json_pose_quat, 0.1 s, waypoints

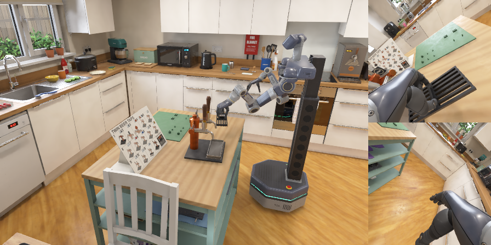R 330 -405 112, 0 0 -100, 100 0 0, 96, tips 15 -12 123, 21 106 124, 4 106 125, -13 107 122, -28 104 102. L 509 418 149, 0 -1 -100, -98 -20 0, 17, tips 15 -24 124, 15 -69 125, 6 -45 63, -10 -43 56, -22 -42 51. Base. Camera 253 2115 877, 28 -86 -42, -95 -31 0
{"right": {"position": [0.330, -0.405, 0.112], "rotation": [0.001, -0.707, -0.707, 0.000], "gripper": 0.096, "thumb": [0.015, -0.012, 0.123], "index": [0.021, 0.106, 0.124], "middle": [0.004, 0.106, 0.125], "ring": [-0.013, 0.107, 0.122], "little": [-0.028, 0.104, 0.102]}, "left": {"position": [0.509, 0.418, 0.149], "rotation": [0.003, 0.776, -0.631, 0.001], "gripper": 0.017, "thumb": [0.015, -0.024, 0.124], "index": [0.015, -0.069, 0.125], "middle": [0.006, -0.045, 0.063], "ring": [-0.010, -0.043, 0.056], "little": [-0.022, -0.042, 0.051]}, "base": [0.000, 0.000, 0.000]}

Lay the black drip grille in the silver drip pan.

{"right": {"position": [0.331, -0.405, 0.112]}, "left": {"position": [0.501, 0.448, 0.213], "gripper": 0.004, "thumb": [0.017, -0.051, 0.115], "index": [0.019, -0.041, 0.115], "ring": [-0.010, -0.042, 0.056]}}
